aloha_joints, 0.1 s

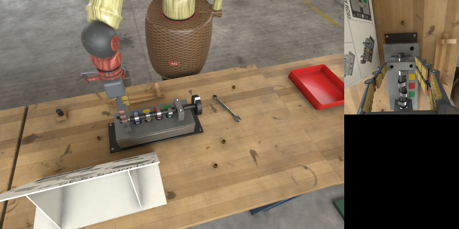R joints 11 26 24 84 0 45 -123, 648 -118 156, 1 -1 -100, -93 -38 0, 71. Torso joints 253. Base. Camera 1027 107 705, -57 -8 -82, -14 99 -1
[0.188, 0.456, 0.418, 1.474, -0.007, 0.779, -2.142, 0.54, 0.253, 0.000, 0.000, 0.000]

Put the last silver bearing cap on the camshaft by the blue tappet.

[0.187, 0.468, 0.424, 1.472, -0.007, 0.764, -2.141, 0.44, 0.253, 0.000, 0.000, 0.000]
